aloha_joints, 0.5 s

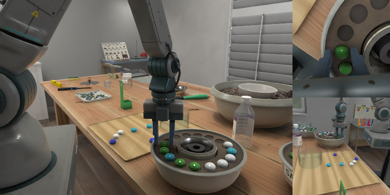R joints 1 28 21 130 -23 26 -27, 424 113 102, 0 0 -100, 91 -42 0, 34. Torso joints 436. Camera 235 -447 398, 23 94 -27, 97 -25 -2
[0.012, 0.487, 0.361, 2.263, -0.394, 0.445, -0.467, 0.31, 0.436]

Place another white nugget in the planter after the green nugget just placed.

[-0.211, 0.416, 0.384, 2.260, -0.321, 0.509, -0.181, 0.31, 0.436]
